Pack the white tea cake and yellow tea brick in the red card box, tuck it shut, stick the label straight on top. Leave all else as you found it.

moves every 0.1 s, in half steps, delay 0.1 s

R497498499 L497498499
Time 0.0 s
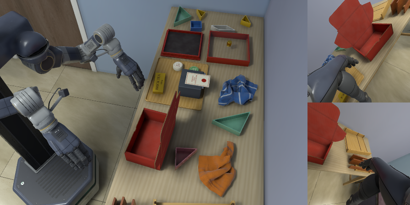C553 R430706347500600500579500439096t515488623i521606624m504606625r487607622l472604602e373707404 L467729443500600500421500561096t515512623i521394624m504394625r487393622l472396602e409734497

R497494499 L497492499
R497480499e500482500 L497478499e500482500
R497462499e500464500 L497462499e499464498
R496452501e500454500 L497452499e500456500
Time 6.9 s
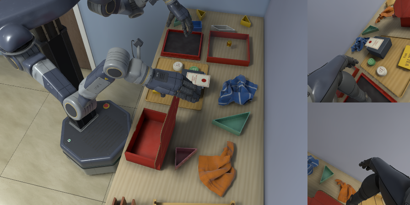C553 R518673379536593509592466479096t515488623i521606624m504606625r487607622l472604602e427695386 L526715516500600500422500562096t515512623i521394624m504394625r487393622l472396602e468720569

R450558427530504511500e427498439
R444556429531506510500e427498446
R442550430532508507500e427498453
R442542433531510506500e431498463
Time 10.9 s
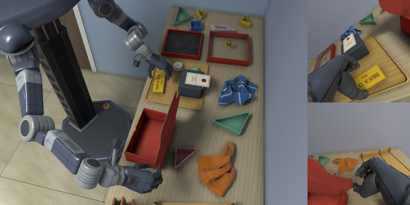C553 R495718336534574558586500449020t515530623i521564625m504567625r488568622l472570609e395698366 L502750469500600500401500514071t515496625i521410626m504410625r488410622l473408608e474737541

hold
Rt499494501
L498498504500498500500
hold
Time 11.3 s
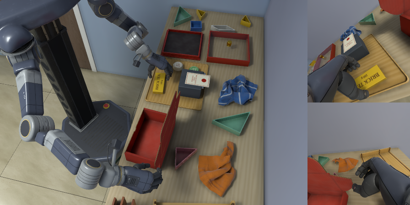C553 R495718336534574558586500449025t515527624i521567625m504567626r488568622l472570609e395698366 L502750469500600500401500513071t515496625i521410626m504410625r488410622l473408608e474737541

hold
hold
L497512499
L496526498
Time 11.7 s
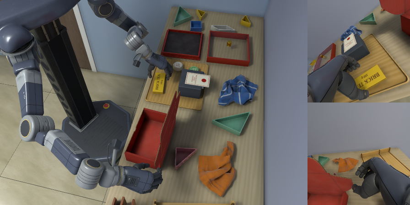C553 R495718336534574558586500449026t515526624i521567625m504567626r488568622l472570609e395698366 L502751469500600500401500513071t515496625i521410626m504410625r488410622l473408608e473738541

L494532499
L497532502
L499534503
L498532501
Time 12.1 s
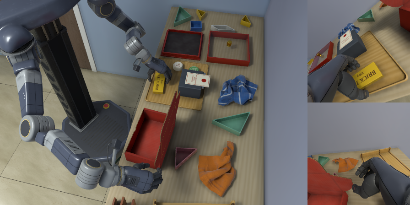C553 R495718336534574558586500449026t515526624i521567625m504567626r488568622l472570609e395698366 L502758469500600500401500513071t515496625i521410626m504410625r488410622l473408608e469739544

L498518501
hold
L498500501
Lt500497500i500503500m500504500r500504500l500506501
Lt500489500i500510500m500512500r500512500l500514501
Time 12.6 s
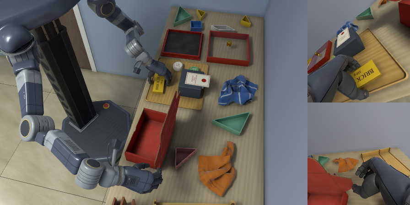C553 R495718336534574558586500449026t515526624i521567625m504567626r488568622l472570609e395698366 L501760468500600500401500513071t515496625i521410626m504410625r488410622l473408608e468739545

Lt500489500i500510500m500512500r500512500l500513501
Lt500489500i500510500m500512500r500512500l500511500
Lt500502500i500512500m500499500r500510500l500504500
Lt501496500i500501500m500499500r500503500l499500500
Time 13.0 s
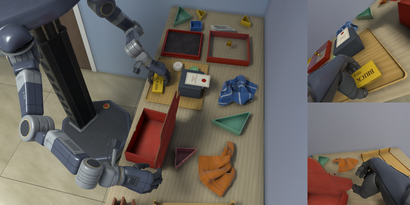C553 R495718336534574558586500449026t515526624i521567625m504567626r488568622l472570609e395698366 L501760468500600500401500513055t514492625i521422626m504423626r488424622l473424609e468739545

Lt501489499i500501499m500500499l500498500
Lt502478498i500505498m500508499r500501500l500501500
Lt502476497i500508498
Lm500505499
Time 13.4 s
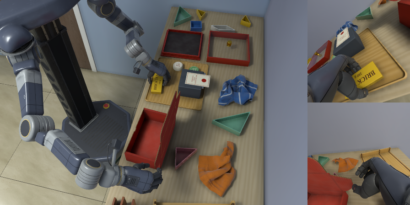C553 R495718336534574558586500449026t515526624i521567625m504567626r488568622l472570609e395698366 L501760468500600500401500513050t514491624i521427625m504425625r488426622l473424609e468739545

Lt502475497i499508499m500505499r500503499l500504500
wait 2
Li500507499
hold
L505496504
L505478504
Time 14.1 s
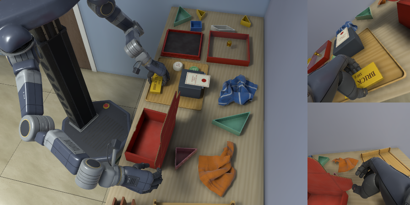C553 R495718336534574558586500449026t515526624i521567625m504567626r488568622l472570609e395698366 L501760468499600500401499513048t514491624i521428625m504428625r488427621l473428609e468739545

L506454501e522496480
L499438491e541494460
L494430485t500479497i500510498m500506499e551490448
L493446483
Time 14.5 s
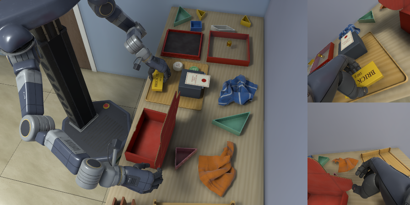C553 R495718336534574558586500449026t515526624i521567625m504567626r488568622l472570609e395698366 L502750467500600500401500513047t516488625i521426625m504426625r487426621l473429609e475738537

L494466485
L497476488
L497474485497502499500e563452493
L498476487500502500500e604404514
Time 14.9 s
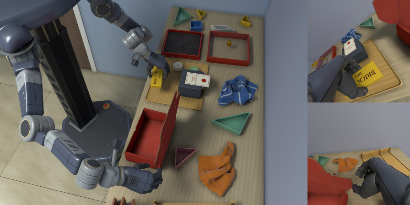C553 R495718336534574558586500449026t515526624i521567625m504567626r488568622l472570609e395698366 L501742463500600500401500513047t516488625i521426625m504426625r487426621l473429609e485732532

L498478494e584412506
L496476481e559432479
L490470451500502500500t499479497m501506498e561428444
L485472425500504500500e561420422
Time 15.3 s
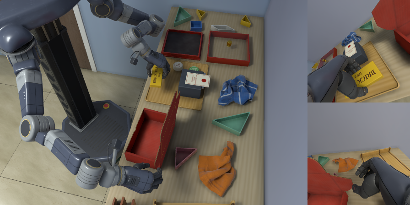C553 R495718336534574558586500449026t515526624i521567625m504567626r488568622l472570609e395698366 L500737459500600500401500514047t516488625i521426625m504426625r487426621l473429609e501714527

L484486409498506501500e545424413
L482496403498508501500e532422412
L483500405500508500500e522418412
L483500405500508500500e510422413
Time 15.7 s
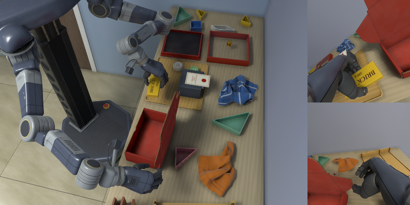C553 R495718335534574558586500449026t515526624i521567625m504567626r488568622l472570609e395698366 L497735441500600500402500518047t515488625i521426625m504426625r487426621l473429609e508701512

L483500405497508499500e494448414
L485500404497508499500e481476416
L485502404500508500500e473492419
L484500406500508500500e468494422
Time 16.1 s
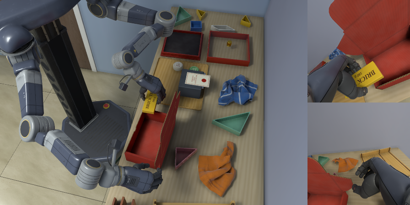C553 R495718336534574558586500449026t515526624i521567625m504567626r488568622l472570609e394698366 L493735417500600500403500524047t515488625i521426625m504426625r487426621l473429609e506689488

L484500406499508498500t498479497e465496427
L486502405497506499500e459494426
L486502405497506499500e455494431
L487500424499506498500e459494443
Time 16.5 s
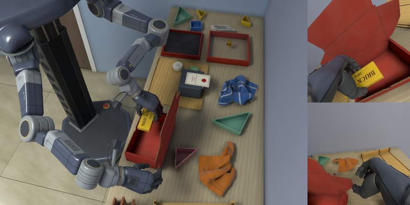C553 R495718335534574558586500449026t515526624i521567625m504567626r488568622l472570609e394698366 L490736395499600500404499529047t514488625i521426625m504426625r487426622l473429609e497687472

L493500466499504498500
L499500496
hold
hold
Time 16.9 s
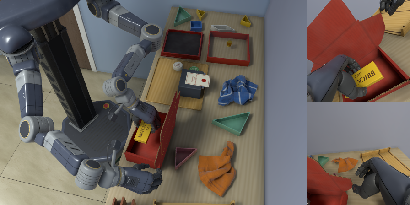C553 R495718335534574558586500449026t515526624i521567625m504567626r488568622l472570609e394698366 L488736387500600500405500531047t514488625i521426625m504426625r487426622l473429609e494686468

hold
L516520499
L530544494500498500500
L524560496
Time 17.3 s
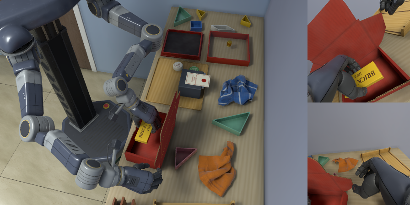C553 R495718335534574558586500449026t515526624i521567625m504567626r488568622l472570609e394698366 L490738387500600500405500531047t514488625i521426625m504426625r487426622l473429609e494687469

L509568499
L501572502e490532500
L499568503t501479497r500503500e489528498
L498552504e491520497
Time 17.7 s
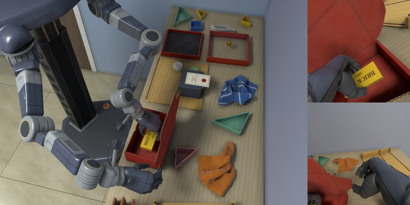C553 R495718335534574558586500449026t515526624i521567625m504567626r488568622l472570609e394698366 L493755386500600500405500530047t514488625i521426625m504426625r487426622l473429609e492696469

L499532503t500484498i500508498m500505499r500502500e493512497
L499512503t500495500i500503500m500502500r500501500e494512499
Lt500501500i500499500m500499500r500499500l500499500e497506499
Lt500502500i500498500m500498500r500498500l500497500
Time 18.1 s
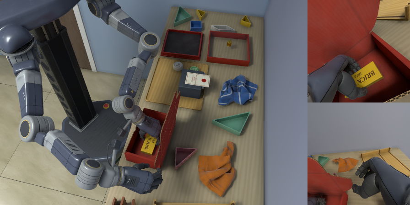C553 R495718335534574558586500449026t515526624i521567625m504567626r488568622l472570609e394698366 L493761386500600500405500530048t514489624i521426625m504426625r487425622l473429609e491698469

L499502503t500503500i500497500m500497500r500496500l500496500
Lt500504500i500496500m500496500r500495500l500495500
L499498503t500504500i500491500m500492500r500492500l500487500
Lt501500500m500493500
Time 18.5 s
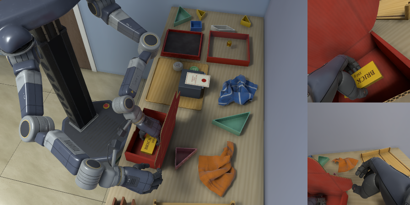C553 R495718335534574558586500449026t515526624i521567625m504567626r488568622l472570609e395698366 L493761386500600500405500530056t514493625i521422625m504422625r487421622l472423610e491698469

hold
Lt501497500
hold
hold
L499470503
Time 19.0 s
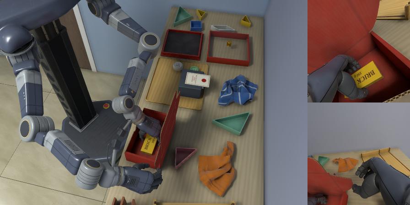C553 R495718335534574558586500449026t515526624i521567625m504567626r488568622l472570609e394698366 L493761386500600500405500530061t515492625i521415625m504416625r487415622l472413609e491698469

L498438504
L496416505e513462501
L492410510e513458501
L494420526500498500500e518466512
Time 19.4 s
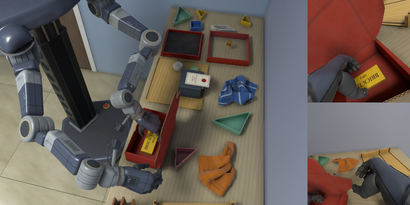C553 R495718335534574558586500449026t515526624i521567625m504567626r488568622l472570609e394698366 L492747386500600499405500530061t515491625i521415625m504416625r487415622l472413609e494691469

L499438544500494500500t500504500i500496500m500495500r500495500l501498500e524476525
L505464571500490500500t500506500i500494500m500494500r500494500l501497499e534488542
L513484593500488500500t500505500l500496499e540502562
L514494602501488502500l499496499e539510570
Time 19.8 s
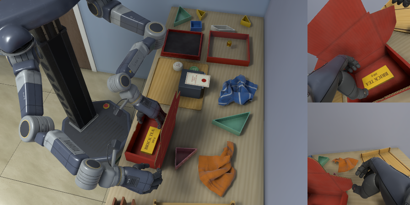C553 R495718335534574558586500449026t515526624i521567625m504567626r488568622l472570609e395698366 L493736398501600499403501525070t515495625i521411625m504411625r487411622l473411609e501688479

L514494605501488502500e534510571
L514496605501488502500e530508572
L515496604501486502500e526506577
L517496602502486499500e525476575
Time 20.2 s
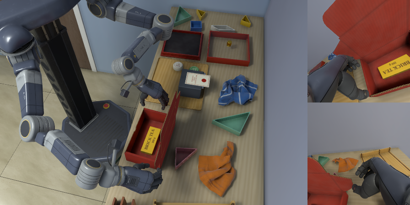C553 R495718336534574558586500449026t515526624i521567625m504567626r488568622l472570609e395698366 L496735417500600499402500518072t515497625i521410625m504410625r487410622l472407608e507689491

L519498601502488499500e525442580
L521502602501488502500e519432584
Re503492498 L526504598501488502500e511458590
L532506597501486502500e501484594
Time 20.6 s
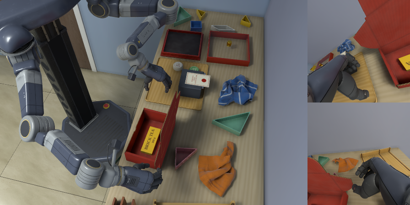C553 R495718336534574558586500449026t515526624i521567625m504567626r488568622l472570609e395698366 L500734439500600499400501508072t515497625i521409625m504410625r487410622l472407608e512680509

L534508596501486502500
L537512593500488500500
L543514592500488500500e476498603
L545516590502488499500e470496601
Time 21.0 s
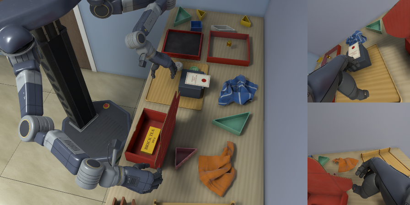C553 R495718336534574558586500449026t515526624i521567625m504567626r488568622l472570609e394698365 L509737463500600499400500497072t515497625i521409625m504410625r487410622l472407608e509678538

L547514589502488499500e463492598
L545516590500488500500e452502593
L545516590500486500500e446514588
L546518588500486500500e445510579
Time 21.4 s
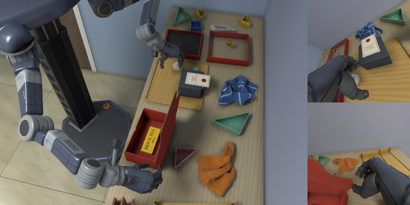C553 R495718336534574558586500449026t515526624i521567625m504567626r488568622l472570609e394697366 L518740480500600500401500489072t515497625i521409625m504410625r487410622l472407608e502677555

L541522581502488499500e451504560
L526534555502492499500e469510536
L513540525e487516513
L504528509
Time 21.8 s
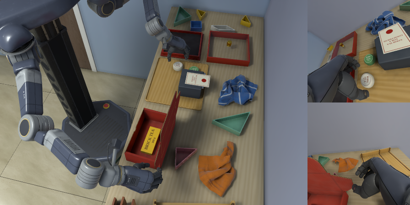C553 R495718336534574558586500449026t515526624i521567625m504567626r488568622l472570609e394697366 L527747497500600500402500480072t515497625i521409625m504410625r487410622l472407608e491681569

hold
hold
hold
hold
hold
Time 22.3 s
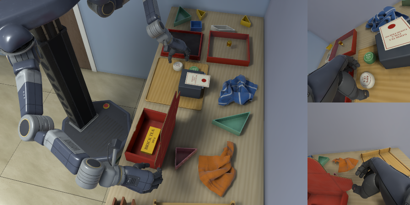C553 R495718336534574558586500449026t515526624i521567625m504567626r488568622l472570609e394697365 L528749498500600500402500480072t515497625i521409625m504410625r487410622l472407608e491681569

L499498498
hold
hold
hold
L497514499
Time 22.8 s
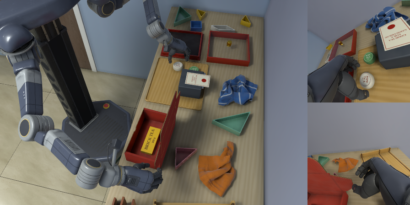C553 R495718336534574558586500449026t515526624i521567625m504567626r488568622l472570609e394697365 L528749498500600500402500480072t515497625i521409625m504410625r487410622l472407608e491681569

L496528498
L497534499
L498532501
L498532501
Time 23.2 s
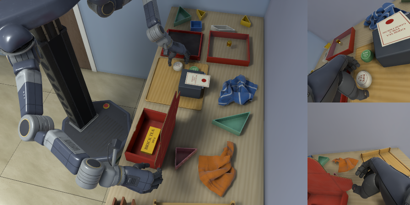C553 R495718336534574558586500449026t515526624i521567625m504567626r488568622l472570609e394697365 L528755497500600500402500480072t515497625i521409625m504410625r487410622l472407608e491685568

L497530499e504514495
L496518501
hold
L498500501
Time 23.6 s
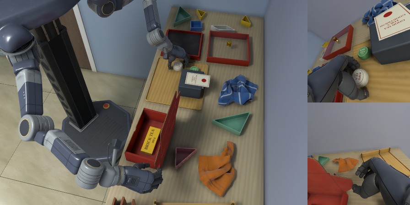C553 R495718336534574558586500449026t515526624i521567625m504567626r488568622l472570609e394697365 L527761497500600500402500480072t515497625i521409625m504410625r487410622l472407608e491688567

Lt500497500i500505500m500504500r500503500l500504501
Lt500489500i500512500m500512500r500511500l500512501
Lt500489500i500512500m500512500r500511500l500513501
Lt500490500i500512500m500512500r500511500l500512500
Lt500490500i500511500m500511500r500511500l500505500
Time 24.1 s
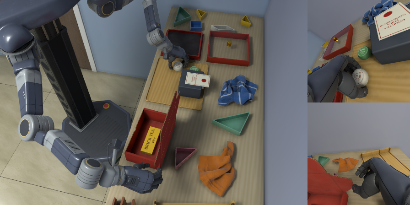C553 R495718336534574558586500449026t515526624i521567625m504567626r488568622l472570609e394697365 L527761497500600500402500480054t515488625i521419625m504419625r487418622l472419609e491688567

Lt500500499i499500500m500500499r500506500l500503500
Lt500493499i499500499m500499499
Lt501487498i499503499m500500499
Lt501486498i500506499m500503499
